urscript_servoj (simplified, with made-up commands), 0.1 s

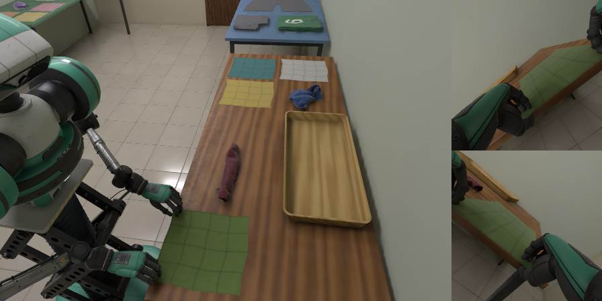R joints -21 42 -38 127 -46 -46 74, 329 -121 787, 40 5 -91, 91 10 41, 15, tips 15 33 124, 21 62 125, 4 65 125, -12 61 122, -28 63 109. L joints -26 30 -33 126 -47 -43 63, 330 102 787, 40 -4 -91, -91 9 -40, 15, tips 15 -33 123, 21 -63 125, 4 -65 125, -12 -60 122, -28 -63 110. Torso joints 300. Base. Camera 654 -532 1680, -14 74 -66, 99 15 -3
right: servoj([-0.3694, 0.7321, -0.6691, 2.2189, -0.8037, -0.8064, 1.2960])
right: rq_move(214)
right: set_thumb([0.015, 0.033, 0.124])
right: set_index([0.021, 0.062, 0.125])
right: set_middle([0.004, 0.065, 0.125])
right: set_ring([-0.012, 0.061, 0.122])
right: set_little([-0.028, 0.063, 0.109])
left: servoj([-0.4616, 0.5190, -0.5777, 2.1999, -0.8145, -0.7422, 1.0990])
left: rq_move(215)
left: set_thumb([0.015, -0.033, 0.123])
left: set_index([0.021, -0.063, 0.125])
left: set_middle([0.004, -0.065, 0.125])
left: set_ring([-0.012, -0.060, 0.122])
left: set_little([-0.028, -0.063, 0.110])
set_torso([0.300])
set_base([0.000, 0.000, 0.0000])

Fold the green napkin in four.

right: servoj([-0.3670, 0.7315, -0.6697, 2.2161, -0.7983, -0.8074, 1.2930])
right: rq_move(243)
right: set_thumb([0.015, 0.032, 0.125])
right: set_index([0.021, 0.061, 0.125])
right: set_middle([0.004, 0.063, 0.125])
right: set_ring([-0.012, 0.062, 0.122])
right: set_little([-0.028, 0.064, 0.109])
left: servoj([-0.4611, 0.5175, -0.5777, 2.1959, -0.8168, -0.7397, 1.1012])
left: rq_move(232)
left: set_thumb([0.016, -0.040, 0.121])
left: set_index([0.021, -0.057, 0.123])
left: set_middle([0.004, -0.062, 0.124])
left: set_ring([-0.012, -0.058, 0.122])
left: set_little([-0.028, -0.061, 0.110])
set_base([0.000, 0.000, 0.0001])
